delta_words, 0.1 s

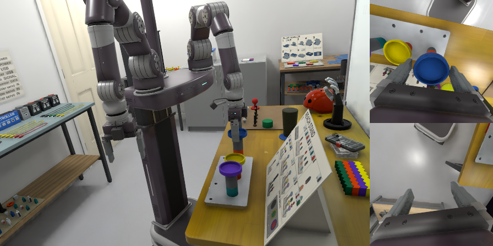R -243 383 732, 0 100 -1, 100 0 1, 94. L 160 461 966, 0 100 -1, 31 1 95, 94. Base. Camera 1364, -5 37 93, 99 13 0

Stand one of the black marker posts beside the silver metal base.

R right 0 L right 1 up 17 away 2 tipaway 0 B500500500
